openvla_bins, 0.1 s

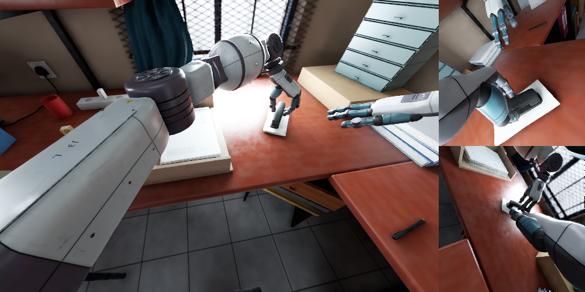R 481 -32 466, 22 58 78, -65 -51 56, 35, tips 73 128 92, 38 177 119, 6 190 126. L 277 -164 666, 4 60 80, -90 -32 28, 30, tips 21 -32 153, 30 -82 154, 6 -83 154. Camera 457, 0 -66 -75

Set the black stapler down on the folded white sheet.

128 128 128 128 128 128 74 128 128 128 128 128 128 128 128 128 128 129 129 128 128 128 34 128 128 128 128 128 128 128 128 128
